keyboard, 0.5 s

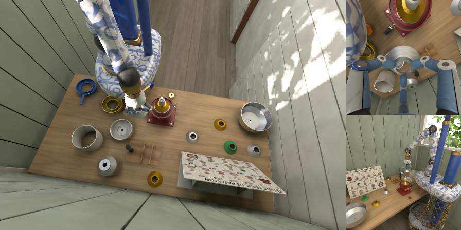R -122 696 321, -1 100 -1, 24 0 -97, 35, tips 0 -26 132, 22 13 132, -21 13 132. Base. Camera 942, 6 92 39, 100 -6 0

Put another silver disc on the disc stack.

> d90 r4 w62 x15 index -1 0 -1
